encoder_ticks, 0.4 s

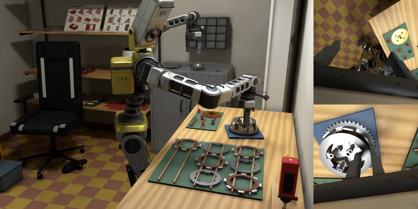R joints 71 37 -69 79 -107 95 -131, 524 -222 77, 0 0 -100, -19 -98 0, 22. L joints 149 60 -124 99 -61 105 -125, 379 331 351, 0 0 -100, 35 -94 0, 110. Torso joints 467. Base. Camera -76 -1640 640, 11 95 -30, 99 -12 -1
2851,2468,1261,2947,834,3133,563,22,3746,2735,642,3178,1358,3248,627,110,467,0,0,2048

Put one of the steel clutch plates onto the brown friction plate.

2819,2462,1246,2928,815,3088,553,10,3746,2735,642,3178,1358,3248,627,110,467,0,0,2048
